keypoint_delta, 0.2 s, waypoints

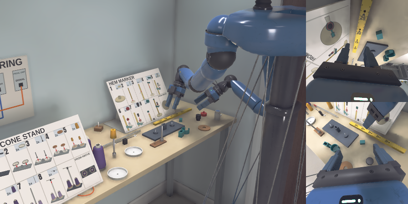R 269 704 1812, -78 62 -3, -3 0 100, 94. L 116 742 1877, -33 88 -34, 72 0 -69, 44. Base. Camera 822, 0 36 93, 100 -1 0

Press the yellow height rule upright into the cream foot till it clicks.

R500500501 L500506499497501503503501497
